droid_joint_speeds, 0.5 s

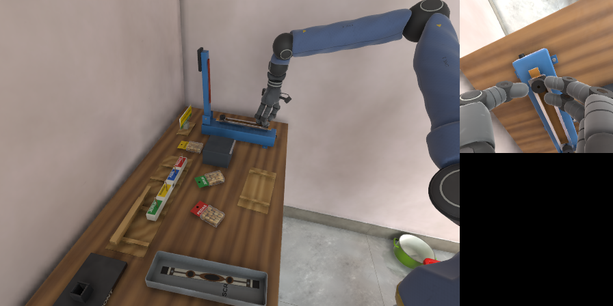R joints 33 125 -54 102 -68 24 41, 295 -919 103, 0 -1 -100, 76 65 0, 25, tips 0 -24 157, 15 22 160, -15 25 160. Torso joints 514. Base. Camera 683 -1 679, -19 -76 -62, -98 18 7

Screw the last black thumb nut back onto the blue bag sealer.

[0.14, 0.38, 0.04, 0.59, 0.27, -0.63, -0.44, 0.62, 0.000, -0.022, 0.018, 0.000, 0.018, 0.019, 0.000, 0.019, 0.016, 0.000, 0.000, 0.000, 0.000]
